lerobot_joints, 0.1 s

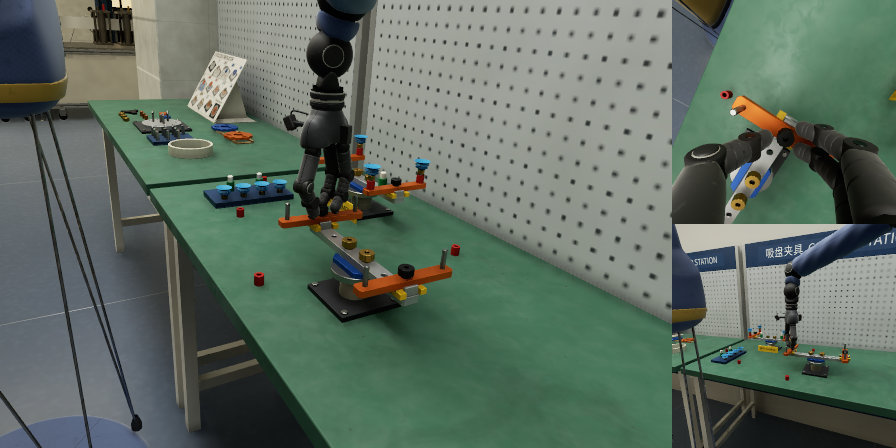R joints 92 53 -112 127 -73 -12 133, 562 -282 129, 1 0 -100, 87 49 0, 27, tips 0 -25 177, 15 24 178, -15 24 178. Torso joints 835. Base. Camera 152 -1046 446, 46 80 -38, 88 -48 6
{"j1.pos": 91.9, "j2.pos": 53.3, "j3.pos": -111.8, "j4.pos": 127.0, "j5.pos": -73.1, "j6.pos": -11.7, "j7.pos": 132.7, "grip.pos": 18, "thumb_x.pos": 0.0, "thumb_y.pos": -25.4, "thumb_z.pos": 176.6, "index_x.pos": 15.2, "index_y.pos": 24.3, "index_z.pos": 178.3, "middle_x.pos": -15.2, "middle_y.pos": 23.7, "middle_z.pos": 178.2, "t1.pos": 835.1, "forward.pos": 0.0, "left.pos": 0.0, "turn_left.pos": 0.0}

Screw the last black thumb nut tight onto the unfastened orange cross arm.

{"j1.pos": 91.9, "j2.pos": 53.3, "j3.pos": -111.8, "j4.pos": 127.0, "j5.pos": -73.1, "j6.pos": -11.7, "j7.pos": 132.7, "grip.pos": 14, "thumb_x.pos": 0.0, "thumb_y.pos": -21.4, "thumb_z.pos": 176.6, "index_x.pos": 15.2, "index_y.pos": 20.3, "index_z.pos": 178.3, "middle_x.pos": -15.2, "middle_y.pos": 18.7, "middle_z.pos": 178.2, "t1.pos": 835.1, "forward.pos": 0.0, "left.pos": 0.0, "turn_left.pos": 0.0}
